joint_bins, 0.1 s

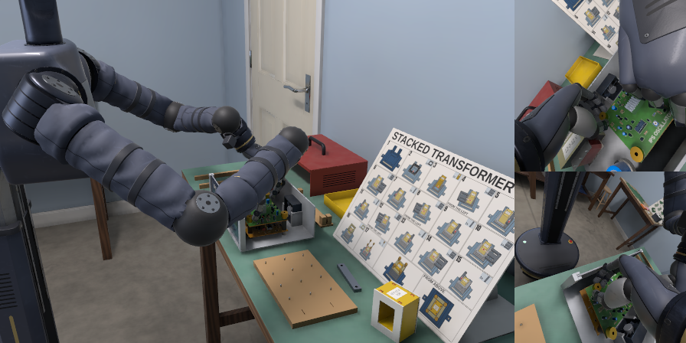R joints 53 30 -56 88 95 -97 -81, 459 -102 891, 0 -1 -100, -67 74 0, 10, tips 14 33 124, 23 59 125, 6 58 124, -10 40 65, -21 39 59. L joints 54 24 -69 105 30 -80 53, 533 14 890, 0 0 -100, -95 30 0, 13, tips 15 -31 124, 24 -60 125, 6 -59 125, -10 -40 66, -21 -39 59. Torso joints 707. Base. Camera 244 -1076 1397, 22 90 -37, 97 -24 -2

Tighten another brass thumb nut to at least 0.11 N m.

116 134 139 141 115 142 160 0 128 128 128 128 128 128 128 128 128 128 128 127 128 129 127 137 134 121 120 159 150 85 0 129 123 125 128 131 127 127 130 127 128 128 128 128 129 127 128 128 128 128
